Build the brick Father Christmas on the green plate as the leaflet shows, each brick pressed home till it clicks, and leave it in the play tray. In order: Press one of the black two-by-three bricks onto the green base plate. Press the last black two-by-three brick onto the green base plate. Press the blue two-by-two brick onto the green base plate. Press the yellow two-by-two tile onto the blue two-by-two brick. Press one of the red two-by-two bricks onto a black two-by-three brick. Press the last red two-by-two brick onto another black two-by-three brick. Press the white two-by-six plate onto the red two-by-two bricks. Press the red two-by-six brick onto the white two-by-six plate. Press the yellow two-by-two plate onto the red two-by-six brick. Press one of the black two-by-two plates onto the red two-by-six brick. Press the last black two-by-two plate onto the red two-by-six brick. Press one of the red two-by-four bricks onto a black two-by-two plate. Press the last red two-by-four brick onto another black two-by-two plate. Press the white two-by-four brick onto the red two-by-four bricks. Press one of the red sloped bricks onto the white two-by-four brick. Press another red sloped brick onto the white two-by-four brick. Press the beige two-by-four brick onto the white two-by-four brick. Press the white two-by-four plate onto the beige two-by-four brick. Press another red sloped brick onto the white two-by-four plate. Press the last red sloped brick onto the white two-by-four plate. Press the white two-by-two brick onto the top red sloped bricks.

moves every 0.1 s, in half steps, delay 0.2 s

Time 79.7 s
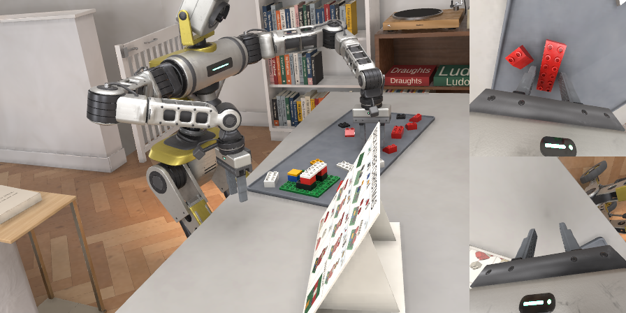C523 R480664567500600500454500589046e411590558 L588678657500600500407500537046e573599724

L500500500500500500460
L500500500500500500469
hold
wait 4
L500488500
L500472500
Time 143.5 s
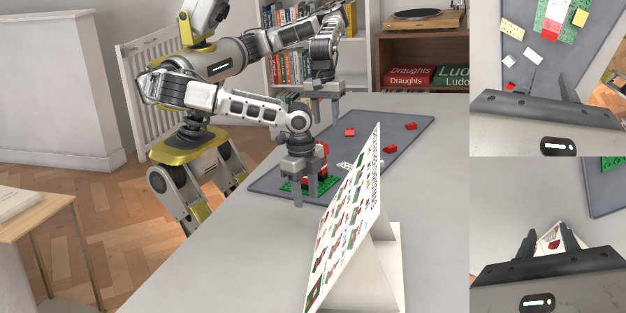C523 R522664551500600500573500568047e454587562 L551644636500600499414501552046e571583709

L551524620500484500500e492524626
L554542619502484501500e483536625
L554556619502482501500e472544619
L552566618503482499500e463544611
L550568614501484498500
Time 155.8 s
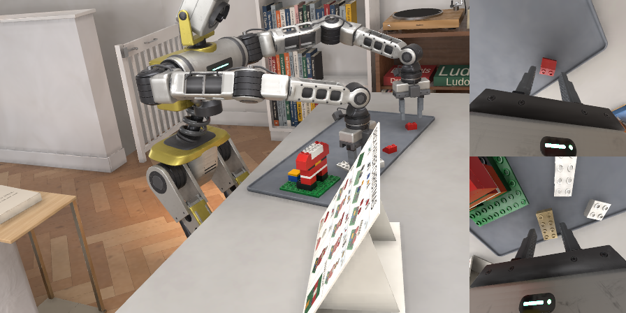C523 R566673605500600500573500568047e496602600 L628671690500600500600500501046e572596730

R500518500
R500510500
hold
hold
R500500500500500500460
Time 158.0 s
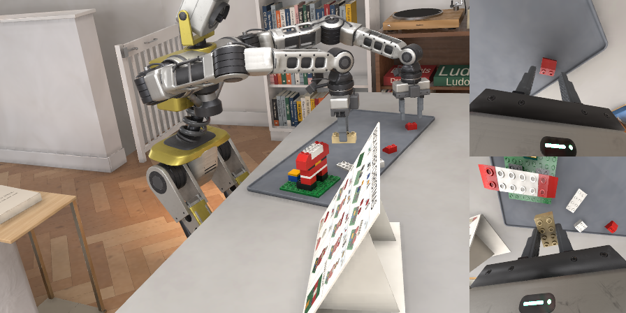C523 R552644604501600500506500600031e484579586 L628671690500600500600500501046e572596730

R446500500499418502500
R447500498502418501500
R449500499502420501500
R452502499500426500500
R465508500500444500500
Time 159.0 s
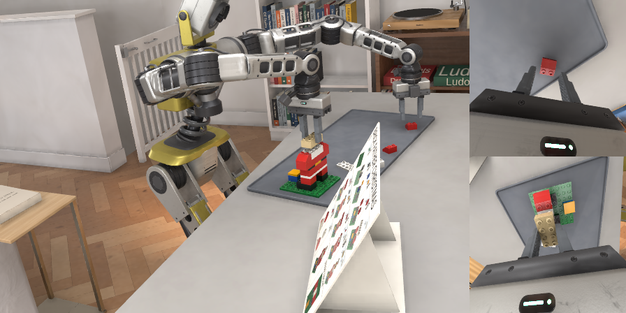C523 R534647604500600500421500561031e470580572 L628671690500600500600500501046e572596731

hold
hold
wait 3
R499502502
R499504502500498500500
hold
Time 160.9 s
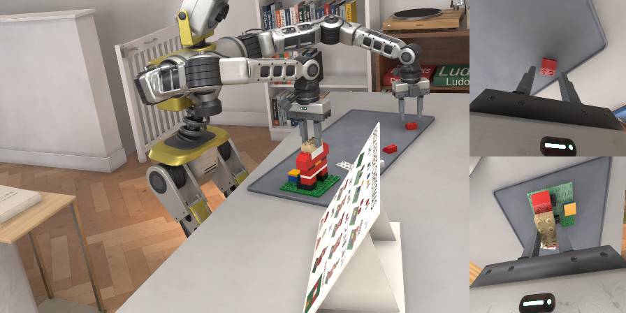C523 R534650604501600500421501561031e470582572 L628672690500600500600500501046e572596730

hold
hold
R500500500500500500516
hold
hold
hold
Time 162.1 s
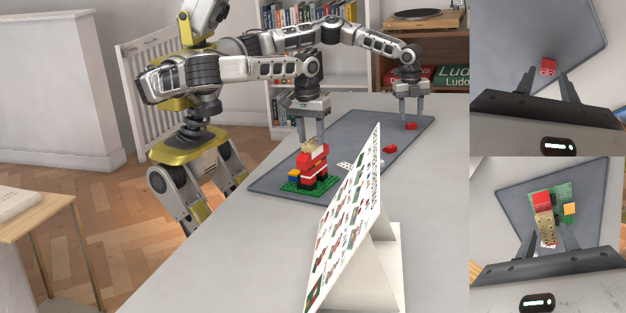C523 R534645604500600500420500560047e470578573 L628671690500600500600500501046e572596731

R553496544499436502500
R562514552500424500500
R566532557500418500500
R568550558500416500500
R566562554500420500500
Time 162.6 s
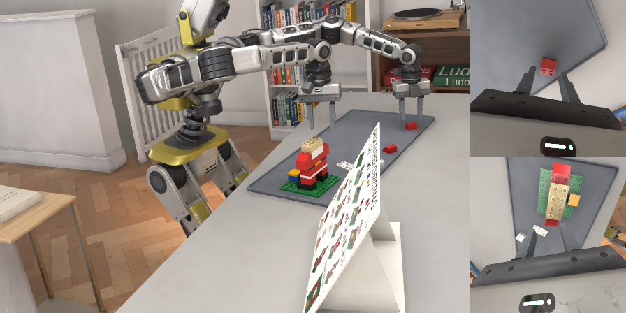C523 R546642615500600500401500512047e484582584 L628671690500600500600500501046e572596730

R558566547498428499500
R542566535499446497500
R525566520499470497500
R510566506500488500500
R503564502500496500500
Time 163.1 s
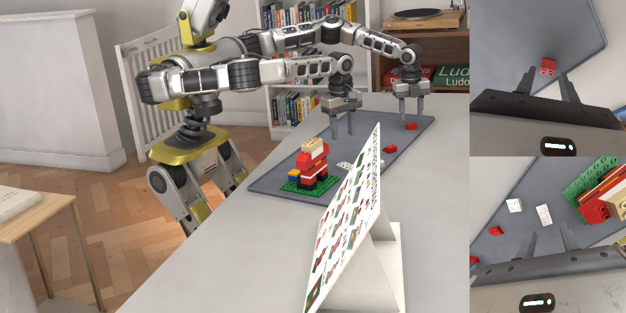C523 R561660627500600500413500452047e495595599 L628671690500600500600500501046e572596730

R500552500
R500534500
R501516498
hold
hold
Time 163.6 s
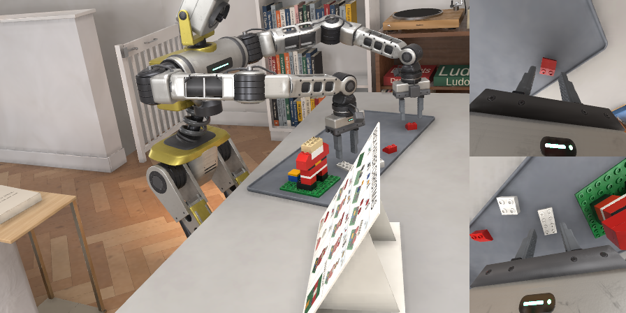C523 R561671627500600500413500450047e496602600 L628671690500600500600500501046e572596730

R500500500
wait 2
R498512499
R497526501500498500500
R497534501
R499534502
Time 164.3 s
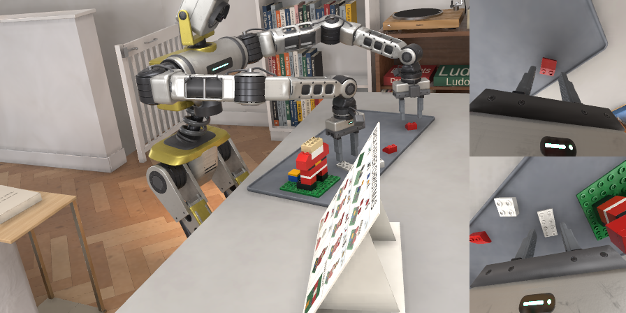C523 R561675627500600500414500449047e496603600 L628671690500600500600500501046e572596730

R500526500
R500516500
R500508500
hold
hold
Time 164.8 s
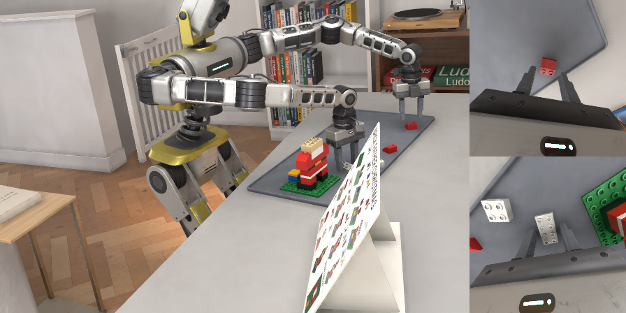C523 R561680627500600500414500449047e497607601 L628671690500600500600500501046e572596730

R500500500500500500460
R500500500500500500460
R500500500500500500460
R500500500500500500490
R500500500500500500490
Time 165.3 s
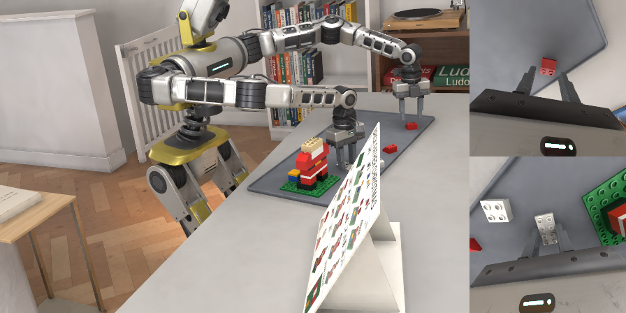C523 R561680627500600500414500449031e497607601 L628671690500600500600500501046e572596730

R500500500500500500490
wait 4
R500490500
R500476500
R500452500
R500432500
R500416500500502500500
R496414495500506500500
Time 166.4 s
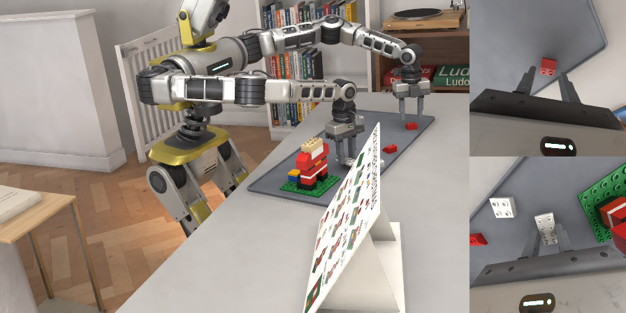C523 R561671627500600500414500449031e496601600 L628671690500600500600500501046e572596730

R483412485500522500500
R465414472500540500500e469436458
R450418458502560501500
R438426448502576501500
R434450443502582501500
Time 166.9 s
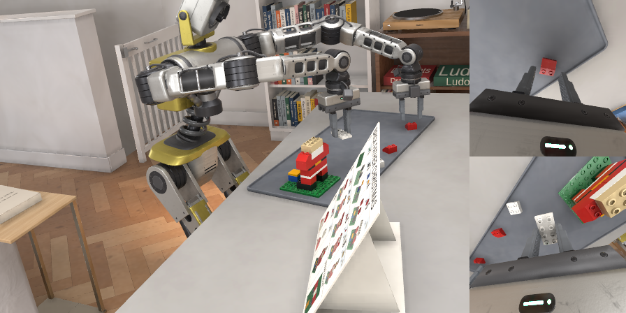C523 R553646620500600500402500482031e490586591 L628672690500600500600500501046e572596730

R434478443500584500500
R435502444499582502500
R440512449502576501500
R456514461502556501500
R472514476500534500500
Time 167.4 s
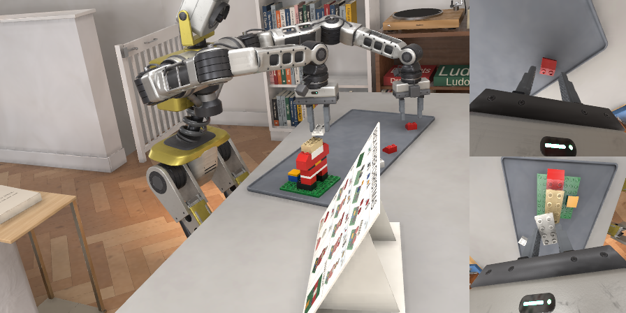C523 R538642607501600500412501547031e473579575 L628671690500600500600500501046e572596731

R487510490499516502500
R496506495
hold
R502502501500500500500
hold
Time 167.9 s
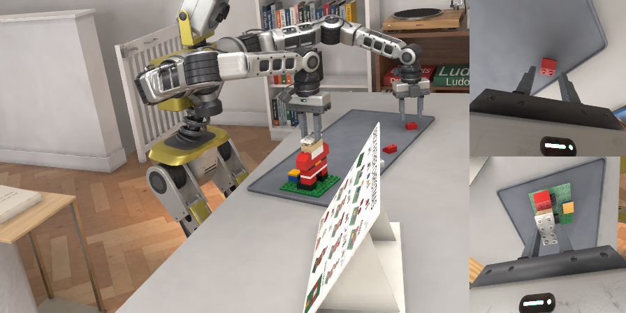C523 R534644604500600500420500560031e470579572 L628671690500600500600500501046e572596731

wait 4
R500502500
R500504500
R500506500
R500506500
R500512500
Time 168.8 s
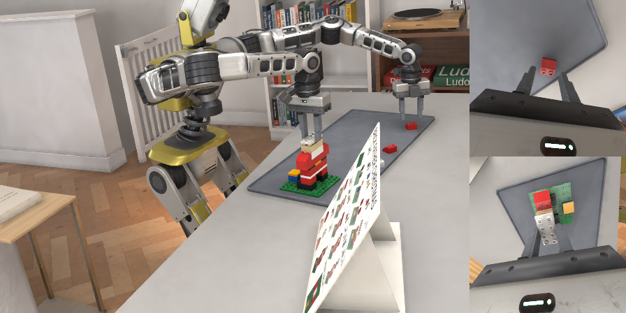C523 R534645604500600500420500560031e470580572 L628671690500600500600500501046e572596731

R500520500
R500526500
R500528500
R500530500
R500524500
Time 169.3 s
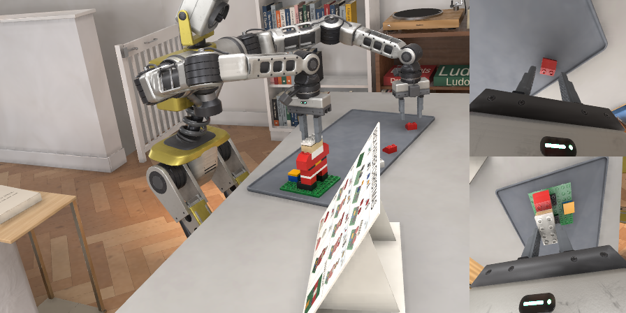C523 R534646604500600499420501560031e470580572 L628671690500600500600500501046e572596731

R500512500e500500500
R500502500e499492502
R500500500
hold
hold
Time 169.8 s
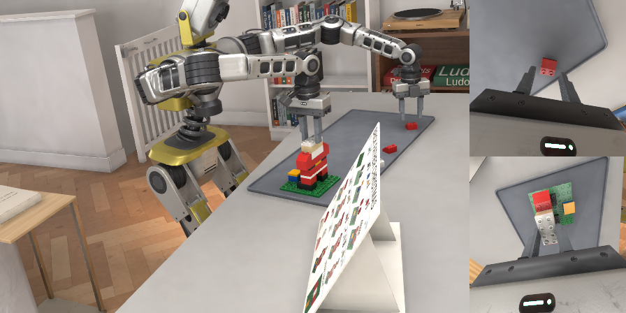C523 R534646604500600500420500561031e470579572 L628672690500600500600500501046e572596730

R500500500500500500515 L500510500
L502520501
L502528501
L500528500
L498522499
L500514500
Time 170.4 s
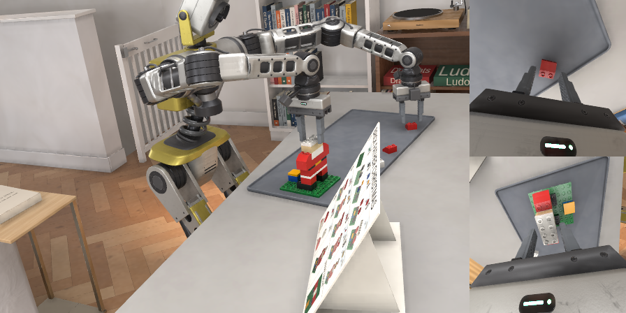C523 R534646604500600500420500561046e470579572 L628676690500600500600500501046e572598729

hold
hold
L500500500500500500460
L500500500500500500460
L500500500500500500462
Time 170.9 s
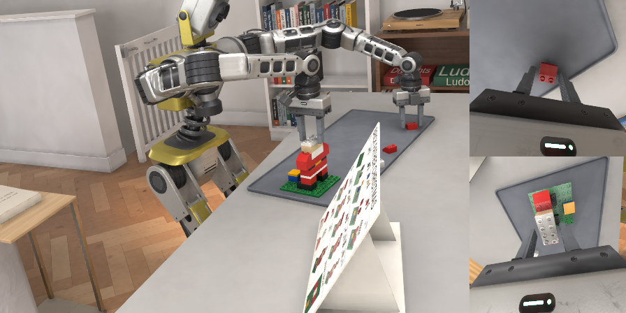C523 R534646604500600500420500561046e470579572 L628678690500600500600500501038e572599729

hold
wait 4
R500490500 L492488493500508500500
R498478499 L483474482500520500500
R494470494 L462446463500544500500
R485472486 L442422446500566500500e494456517
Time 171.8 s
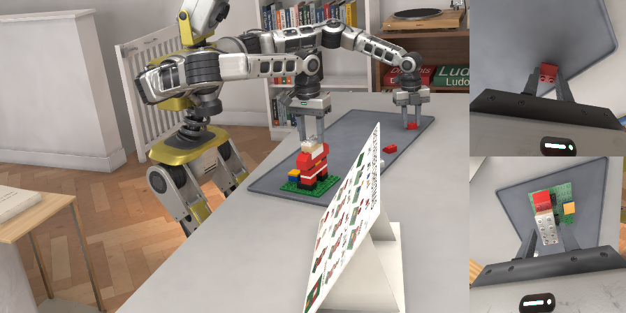C523 R534644604500600500420500561046e470578572 L626676689500600500600500494030e572598730

R460482466 L427408432500582500500e492452514
R434494443 L421406429500588500500e493456503
R416500426 L421406426500590500500e495462492
R412500418 L421406426499590502500e497458477
R406502415 L421416426501590503500
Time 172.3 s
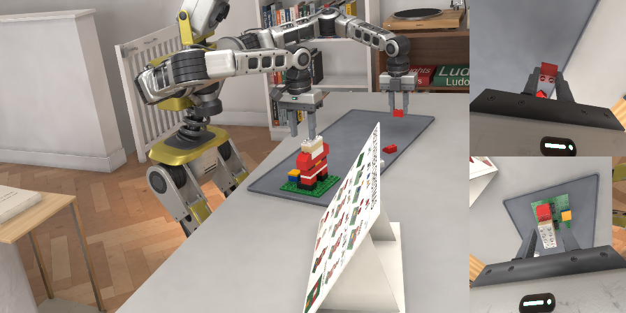C523 R524640595500600500420500561046e455577565 L610655674501600500577499436030e570587733

R405502417 L421426426502590501500
R409500419 L421454426500590500500
R416502426 L421480426500588500500
R437516446e429516497 L421496426499588502500e501490444
R462528466 L421500426499590502500e499490441
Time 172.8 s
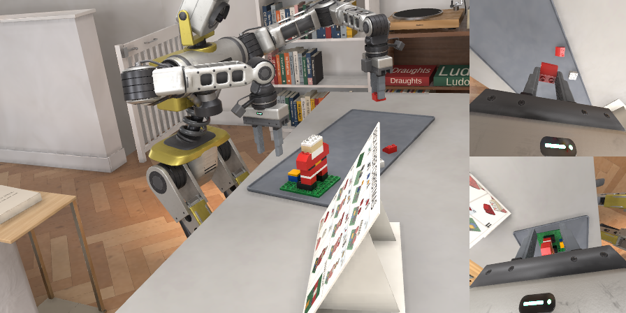C523 R497641572501600500420501561046e426582558 L587637652500600500496500400030e570580722

R484528483 L422502427500590500500e497494435
R494522494 L422502427500590500500e495498431
R498512499 L422500427500590500500e491498429
L422500427499590502500e487502424
L422500427499588502500e484506422
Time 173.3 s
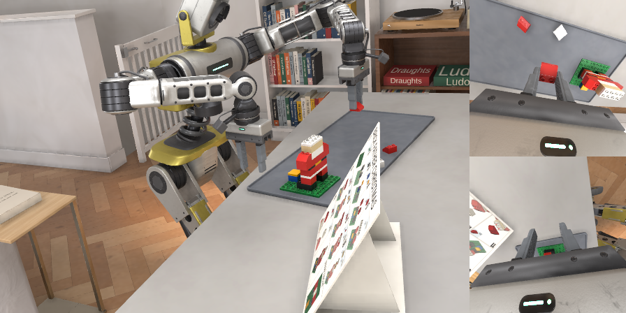C523 R492646567500600500420500560046e420585558 L568637635500600500429500430030e569578705

L422500427500588500500e478506421
L421500426498590499500e472504420
L421500426498590499500e466506421
L424500428500588500500e461508422
L428500433500584500500
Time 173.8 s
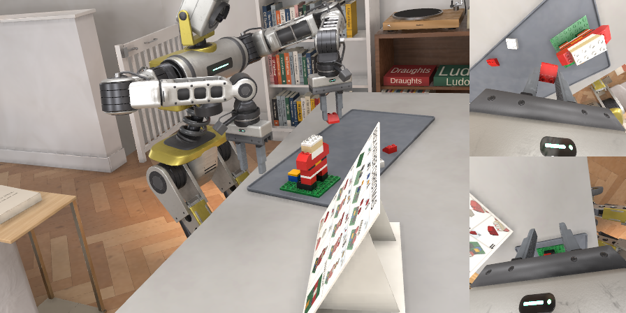C523 R492646567500600500420500561046e421585558 L547637615500600500400500504030e562579683

L443506447500566500500
L462512466499544502500
L483518482499522502500
L494520494
L500514500
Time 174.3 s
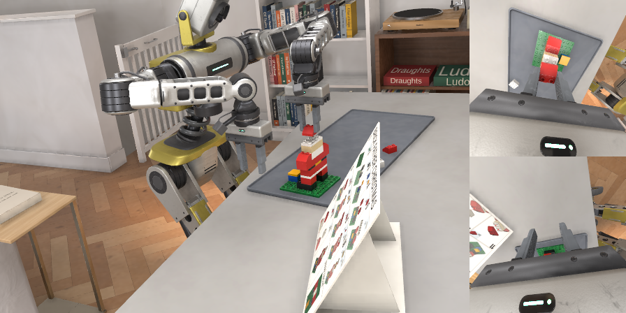C523 R492646567500600500420500561046e421585558 L532639601500600501420499560030e554583670

hold
hold
L500500500
hold
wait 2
L500502500
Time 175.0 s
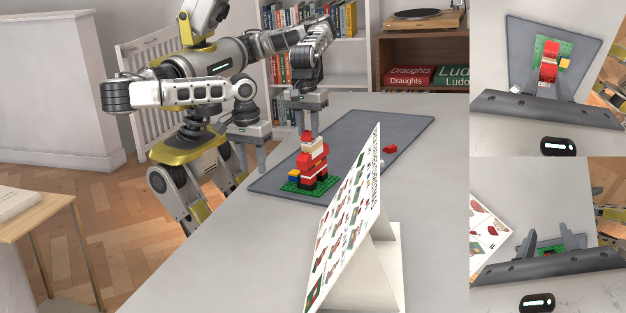C523 R492646567500600500420500561046e421585558 L532641601500600500420499560030e554584670

L500504500500502500500
L500506500
L500506500
L500510500
L500516500
L501518498
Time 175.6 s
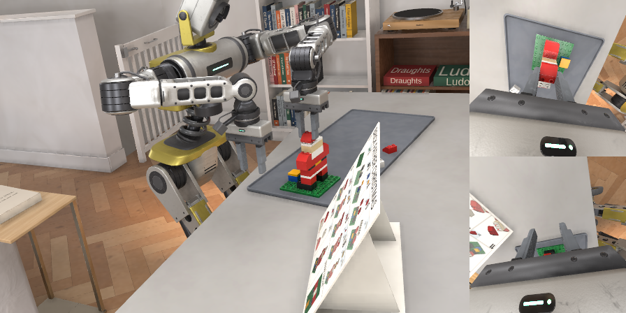C523 R492646567500600500420500561046e421585558 L532642601500600500421500561030e555585670

L501520498500500500500
hold
hold
L500508500
L500502500
L500500500
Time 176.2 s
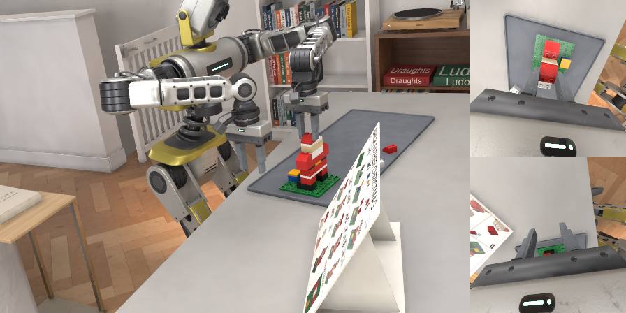C523 R492646567500600500420500561046e421585558 L532643601500600500421500561030e555585670

hold
hold
L501500498500500500516
hold
L500500500
hold
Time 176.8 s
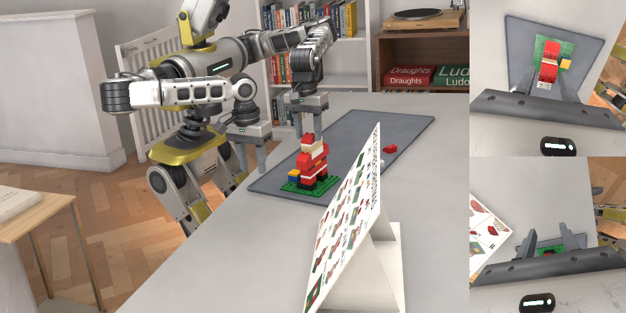C523 R492646567500600500420500561046e421585558 L532643601500600500421500561046e555585669

L500494500
L500482500
L500466500e495478501
L502452501e493470503
L513454510500494500500
L534474525500484500500
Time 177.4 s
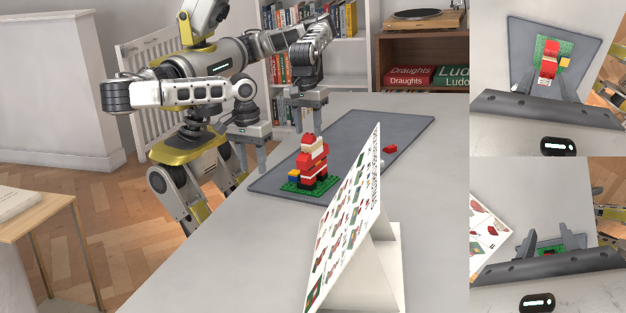C523 R492646567500600500420500561046e421585558 L532637601500600500421500561046e554581670

L564494546500470500500
L589506561500458500500
L602522571500452500500e548506583
L607544574502450501500e544516585
L609558575502450501500e539526582
